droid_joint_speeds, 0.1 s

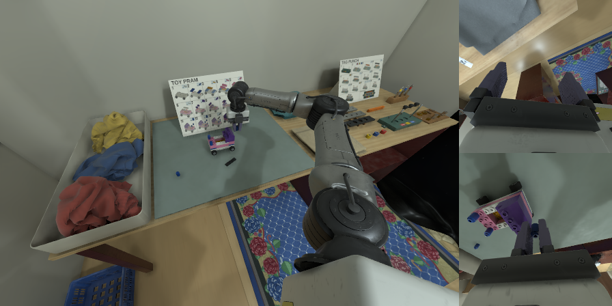R joints 83 93 -83 92 -89 90 59, 375 -648 137, 0 0 -100, -86 -50 0, 14. L joints 2 114 10 116 117 -90 28, 365 446 307, 0 0 -100, 0 -100 0, 94. Torso joints 229. Head -69 47. Camera 189 -74 598, 25 -63 -73, -93 -36 0

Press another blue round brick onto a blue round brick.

[-0.05, -0.54, 0.08, -0.04, -0.07, 0.05, 1.25, 0.92, 0.00, 0.00, 0.00, 0.01, 0.00, 0.00, 0.01, 0.00, 0.000, 0.00, 0.00]
